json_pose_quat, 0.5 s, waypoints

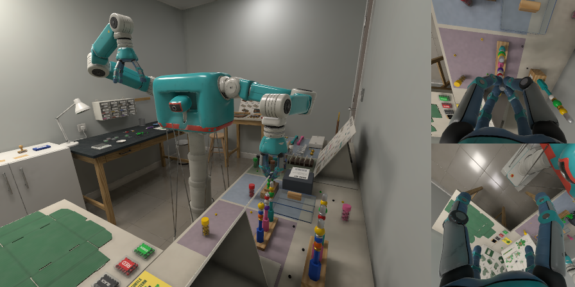R 350 -60 517, 0 0 -100, 0 100 0, 126, tips 0 -73 123, 72 0 123, 0 72 123, -72 0 123. L 353 566 208, 0 -1 -100, -79 61 0, 7, tips 0 10 123, 11 0 123, 0 -11 124, -10 0 123. Base. Camera 935 734 496, -80 -52 -29, -53 85 -5
{"right": {"position": [0.350, -0.060, 0.517], "rotation": [0.000, 0.000, -1.000, 0.000], "gripper": 0.126, "thumb": [0.000, -0.073, 0.123], "index": [0.072, 0.000, 0.123], "middle": [0.000, 0.072, 0.123], "ring": [-0.072, 0.000, 0.123]}, "left": {"position": [0.353, 0.566, 0.208], "rotation": [0.003, 0.442, -0.897, 0.004], "gripper": 0.007, "thumb": [0.000, 0.010, 0.123], "index": [0.011, 0.000, 0.123], "middle": [0.000, -0.011, 0.124], "ring": [-0.010, 0.000, 0.123]}, "base": [0.000, 0.000, 0.000]}

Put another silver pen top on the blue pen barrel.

{"left": {"position": [0.433, 0.562, 0.188], "rotation": [-0.002, 0.444, -0.896, 0.003], "gripper": 0.000, "thumb": [0.000, 0.003, 0.119], "index": [0.001, 0.001, 0.118], "middle": [0.002, 0.000, 0.118], "ring": [0.000, 0.000, 0.117]}}
